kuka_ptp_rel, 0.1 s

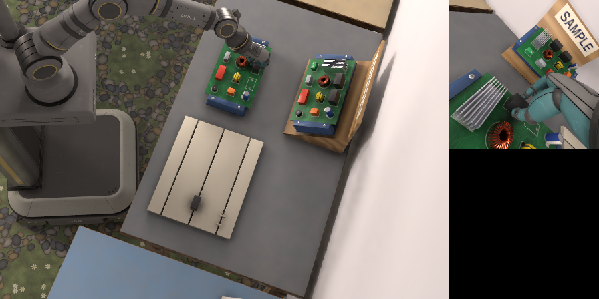R joints -21 47 -21 76 -9 28 42, 653 38 53, 1 2 -100, 91 -41 0, 7, tips 13 26 105, 13 54 105, 5 37 53. Torso joints 497. Base. Camera 437 -818 1687, 6 34 -94, 100 -6 4

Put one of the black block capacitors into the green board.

PTP_REL {A1 -0.04, A2 -0.06, A3 0.00, A4 -0.10, A5 0.00, A6 0.17, A7 0.00}
GRIP(0.0)
SET_thumb({thumb_x -0.5, thumb_y -6.5, thumb_z 1.5})
SET_index({index_x -1.2, index_y 6.9, index_z 1.4})
